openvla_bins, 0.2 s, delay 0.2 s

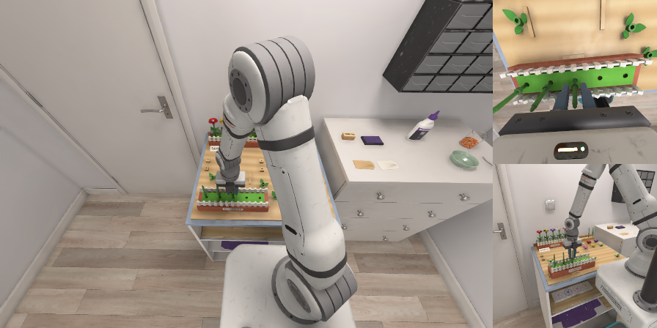R -59 118 777, 0 63 78, 100 2 -2, 22. Base. Head 2 51. Camera 793, 0 -63 -78

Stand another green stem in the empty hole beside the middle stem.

129 107 103 128 128 128 51 128 128 128 128 128
